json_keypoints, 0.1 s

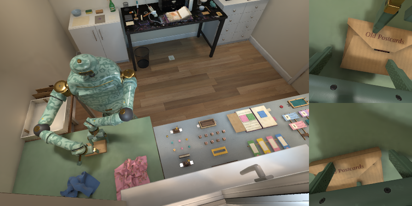R 502 -159 38, -11 -1 -99, 0 -100 1, 110. L 433 -81 38, 37 1 -93, -1 -100 -2, 110. Base. Camera 918 303 1203, -54 8 -84, 20 98 -4
{"right": {"points": [514.7, -157.9, 157.7, 502.0, -94.1, 37.8, 502.1, -224.0, 39.0]}, "left": {"points": [389.3, -82.2, 150.0, 432.5, -145.8, 37.3, 434.4, -15.8, 39.6]}, "base": [0.0, 0.0, 0.000]}

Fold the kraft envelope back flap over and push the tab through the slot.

{"right": {"points": [510.0, -156.4, 155.4, 499.4, -94.4, 34.3, 500.6, -224.4, 37.5]}, "left": {"points": [389.6, -82.9, 146.7, 432.2, -144.6, 32.7, 434.2, -14.7, 37.2]}}
